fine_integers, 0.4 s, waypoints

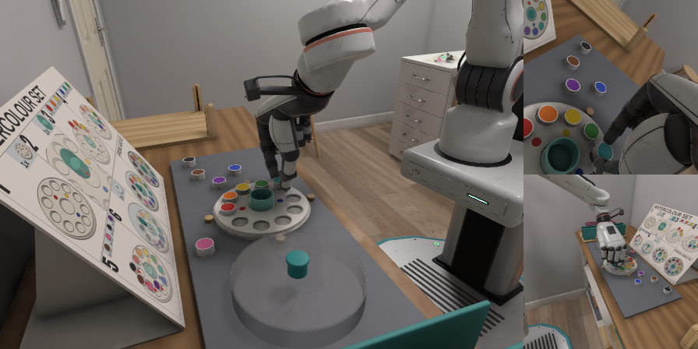R 592 -56 55, 0 0 -100, -11 -99 0, 11, tips 21 43 176, 22 87 178, 9 64 89, -15 61 79, -31 60 72. Camera 895 442 367, -42 -78 -47, -87 49 -4
59208,-5597,5518,31354,-1752,-38,1103,2138,4276,17616,2202,8662,17774,931,6356,8940,-1467,6072,7935,-3126,5958,7233

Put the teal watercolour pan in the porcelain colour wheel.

59261,-5425,4597,31355,-1751,-43,0,2203,5201,17403,2282,7845,17500,915,6323,8943,-1502,6116,7869,-3028,5898,7289
